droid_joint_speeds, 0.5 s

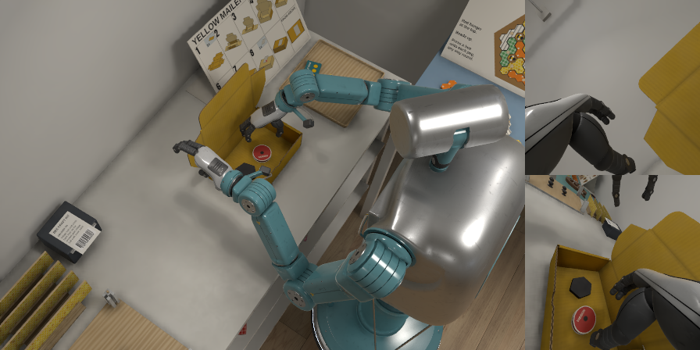R joints 52 16 -43 97 40 -79 6, 540 -36 903, 1 0 -100, 72 69 1, 71, tips 15 4 125, 21 89 125, 4 90 125. L joints 27 6 -9 124 -5 -61 12, 596 202 1049, 71 0 -71, -71 0 -71, 73, tips 15 -3 124, 21 -91 126, 4 -91 125. Torso joints 289. Base. Camera 42 718 2365, 26 -39 -88, -82 -57 1

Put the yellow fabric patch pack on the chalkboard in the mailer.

[-0.33, 0.53, 0.38, 0.56, -0.14, -0.23, 0.55, 0.27, 0.000, 0.000, 0.000, 0.000, 0.000, 0.000, 0.000, -0.002, 0.000, 0.00, 0.00, 0.00, 0.00, 0.00, 0.00, 0.00, 0.24, 0.000, 0.000, 0.000, 0.000, 0.000, 0.000, 0.000, 0.000, 0.000, 0.000, 0.000, 0.000, 0.000]
